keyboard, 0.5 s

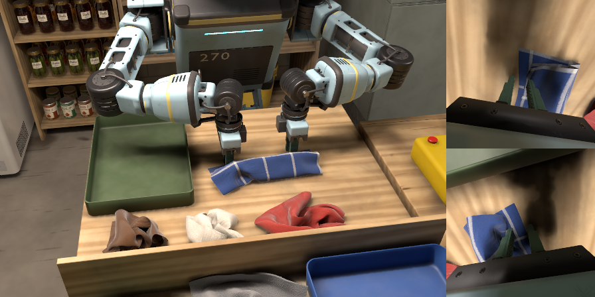R 3 818 969, -1 100 -1, -14 1 99, 28. L 177 816 1018, 0 100 0, 13 0 -99, 26. Base. Camera 832, -1 62 78, 100 1 0

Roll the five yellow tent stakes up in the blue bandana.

R> f1 L> f2
